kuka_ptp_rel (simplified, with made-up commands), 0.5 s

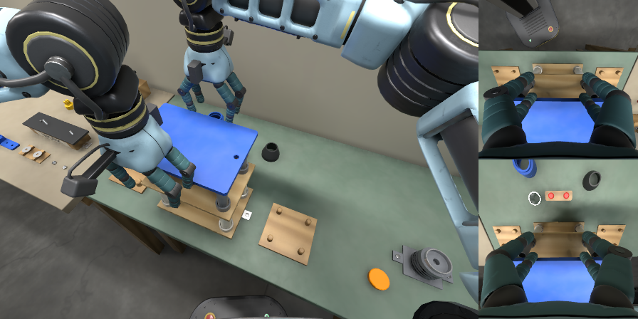R joints 109 3 -94 66 -72 94 -1, 495 38 248, 0 0 -100, -43 -90 0, 70, tips 19 -43 131, 19 43 131, -19 44 132, -19 -43 132. L joints 108 47 -83 131 -66 98 150, 314 123 248, -1 0 -100, 43 90 0, 70, tips 19 43 131, 19 -43 131, -19 -43 131, -19 43 131. Torso joints 703. Base. Camera 128 -2 555, 60 -2 -80, -4 -100 0

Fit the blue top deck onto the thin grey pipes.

R: PTP_REL {A1 -1.18, A2 0.16, A3 -0.78, A4 0.13, A5 -0.76, A6 -1.20, A7 -0.32}
R: GRIP(70.1)
R: SET_middle({middle_x 0.0, middle_y -0.5, middle_z -1.1})
L: PTP_REL {A1 -1.40, A2 0.03, A3 -1.33, A4 0.25, A5 -2.28, A6 -1.12, A7 -0.34}
